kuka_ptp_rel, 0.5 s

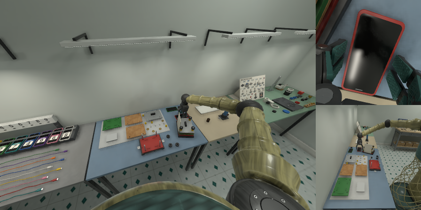R joints 77 57 79 74 88 67 -70, 808 -533 19, 0 0 -100, 100 -3 0, 81. Torso joints 720. Base. Camera 132 -29 829, 73 -25 -64, -32 -95 0

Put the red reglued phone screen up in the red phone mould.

PTP_REL {A1 -0.02, A2 -0.11, A3 -0.02, A4 -0.21, A5 0.22, A6 0.09, A7 -0.15}
GRIP(66.4)
